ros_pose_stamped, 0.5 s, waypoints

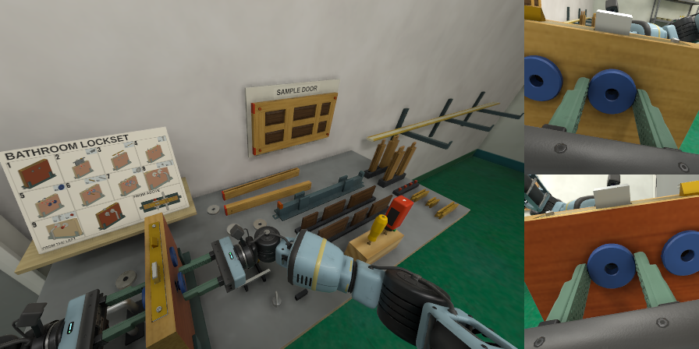R 345 179 990, -50 87 0, 86 49 9, 48. L 303 257 990, 49 -87 1, -87 -49 -8, 48. Base. Head 2 35. Camera 140 3 1429, 82 3 -57, 3 -100 0
right_pose: {position: {x: 0.3452, y: 0.1794, z: 0.9903}, orientation: {x: -0.325, y: -0.627, z: -0.383, w: 0.595}}
right_gripper: {position: 0.0481}
left_pose: {position: {x: 0.3026, y: 0.2569, z: 0.9904}, orientation: {x: 0.594, y: -0.379, z: 0.627, w: 0.333}}
left_gripper: {position: 0.0476}
base: {forward: 0.0000, left: 0.0000, turn_left: 0.000}
head: {pan: 0.034, tilt: 0.603}

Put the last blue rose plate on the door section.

right_pose: {position: {x: 0.3394, y: 0.1898, z: 0.9902}, orientation: {x: -0.325, y: -0.627, z: -0.383, w: 0.595}}
right_gripper: {position: 0.0382}
left_pose: {position: {x: 0.3092, y: 0.2459, z: 0.9902}, orientation: {x: 0.594, y: -0.378, z: 0.627, w: 0.334}}
left_gripper: {position: 0.0380}
base: {forward: -0.0002, left: 0.0001, turn_left: 0.000}
head: {pan: 0.034, tilt: 0.602}
